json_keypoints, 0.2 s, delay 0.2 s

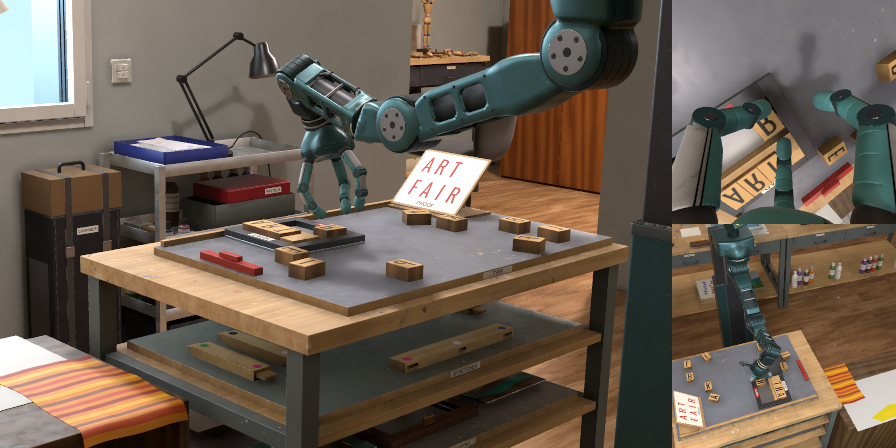R 598 -69 945, -38 3 -93, -42 88 20, 54, tips 0 -24 151, 37 21 152, -33 19 152. Base. Camera -729 1382 1347, 66 -72 -22, -73 -68 3
{"arm": {"points": [643.4, -73.0, 1055.7, 613.9, -101.9, 937.2, 582.8, -36.9, 951.8], "thumb": [0.0, -24.2, 151.4], "index": [37.1, 21.4, 152.1], "middle": [-33.0, 19.1, 152.2]}, "base": [0.0, 0.0, 0.000]}

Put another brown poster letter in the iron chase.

{"arm": {"points": [637.8, -101.0, 1062.4, 616.3, -123.6, 940.9, 585.1, -59.2, 956.5], "thumb": [0.0, -34.2, 152.4], "index": [30.1, 17.4, 152.1], "middle": [-30.4, 17.0, 152.2]}}
